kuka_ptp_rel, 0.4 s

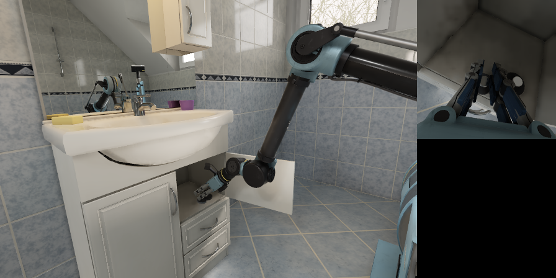R joints 89 65 158 16 42 158, 311 -907 71, 19 -74 -65, -96 -27 2, 19. Camera 914 -237 532, -69 -69 -21, -70 72 -4

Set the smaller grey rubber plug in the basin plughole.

PTP_REL {A1 1.22, A2 -9.35, A3 4.58, A4 3.91, A5 0.18, A6 -7.73}
GRIP(0.0)
